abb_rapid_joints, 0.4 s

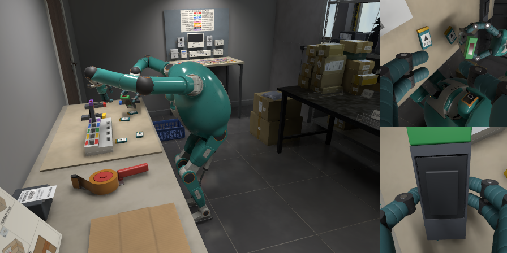R joints 82 93 -53 141 -93 39 -80, 418 -111 110, 33 64 -69, 90 -44 2, 51, tips 0 -35 145, 12 34 147, -12 34 146. L joints 115 61 -73 75 -38 85 -73, 527 74 208, -30 -65 -70, -29 -64 71, 37, tips 0 28 145, 12 -27 147, -12 -26 146. Torso joints 398. Base. Camera 490 1697 637, -24 -89 -38, -96 28 -3
T_ROB_R: MoveAbsJ [82.2,93.2,-52.8,141.2,-92.6,39.1,-80.3], vmax, fine, tool0;
T_ROB_R: g_MoveTo 51.5;
T_ROB_R: Set_thumb [0.0,-34.6,145.0];
T_ROB_R: Set_index [11.5,33.9,146.6];
T_ROB_R: Set_middle [-11.5,34.0,146.4];
T_ROB_L: MoveAbsJ [115.4,61.3,-72.5,75.4,-37.7,84.9,-72.6], vmax, fine, tool0;
T_ROB_L: g_MoveTo 37.4;
T_ROB_L: Set_thumb [0.0,28.0,145.3];
T_ROB_L: Set_index [11.5,-26.6,146.7];
T_ROB_L: Set_middle [-11.5,-26.4,146.5];
Set_torso [398.0];
Set_base [0.0,0.0,0.0];

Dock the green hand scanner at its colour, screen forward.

T_ROB_R: MoveAbsJ [83.4,91.7,-52.5,140.3,-92.5,40.5,-79.5], vmax, fine, tool0;
T_ROB_R: g_MoveTo 36.6;
T_ROB_R: Set_thumb [0.0,-1.9,134.1];
T_ROB_R: Set_index [11.5,7.1,139.7];
T_ROB_R: Set_middle [-11.5,7.2,139.4];
T_ROB_L: MoveAbsJ [115.2,60.9,-72.6,75.6,-37.9,84.3,-72.5], vmax, fine, tool0;
T_ROB_L: g_MoveTo 37.3;
T_ROB_L: Set_thumb [0.0,28.1,145.2];
T_ROB_L: Set_index [11.5,-26.6,146.6];
T_ROB_L: Set_middle [-11.5,-26.8,146.5];
Set_base [0.0,-0.4,0.0];
